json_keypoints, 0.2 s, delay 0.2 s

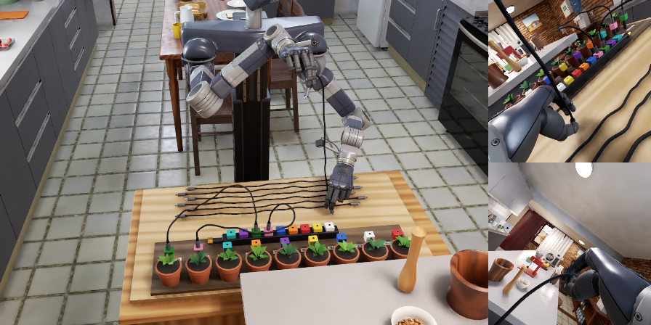R 595 92 537, 75 13 -65, 64 11 76, 0, tips 16 37 124, 23 49 125, 7 53 126, -10 42 59, -22 40 53. L 542 201 61, 16 -21 -96, -92 33 -23, 20, tips 15 -30 125, 24 -64 126, 6 -65 125, -10 -41 66, -21 -39 59. Base. Camera 1816 -194 1125, -82 7 -56, 9 100 -2
{"right": {"points": [504.7, 76.3, 614.5, 588.6, 91.0, 529.4, 601.3, 93.2, 544.7], "thumb": [16.2, 36.9, 124.1], "index": [23.2, 49.0, 124.5], "middle": [6.9, 53.2, 125.6], "ring": [-9.7, 41.9, 59.0], "little": [-21.7, 40.3, 53.2]}, "left": {"points": [521.8, 226.8, 176.6, 523.3, 207.8, 56.4, 559.9, 194.8, 65.5], "thumb": [14.9, -29.6, 124.8], "index": [23.7, -64.4, 125.6], "middle": [6.2, -64.5, 125.3], "ring": [-9.8, -40.5, 66.2], "little": [-21.4, -39.4, 59.3]}, "base": [0.0, 0.0, 0.000]}

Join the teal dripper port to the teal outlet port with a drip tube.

{"right": {"points": [504.3, 76.2, 614.7, 588.3, 91.0, 529.7, 601.0, 93.2, 545.0], "thumb": [15.3, 43.8, 122.0], "index": [23.0, 49.1, 124.1], "middle": [6.4, 48.3, 123.4], "ring": [-9.7, 41.9, 58.9], "little": [-21.5, 40.3, 53.1]}, "left": {"points": [521.9, 226.9, 176.6, 531.9, 204.9, 58.6, 551.3, 198.0, 63.4], "thumb": [15.0, -39.9, 124.8], "index": [23.7, -54.0, 125.7], "middle": [6.2, -55.8, 125.3], "ring": [-9.8, -40.8, 66.1], "little": [-21.5, -39.6, 58.8]}}
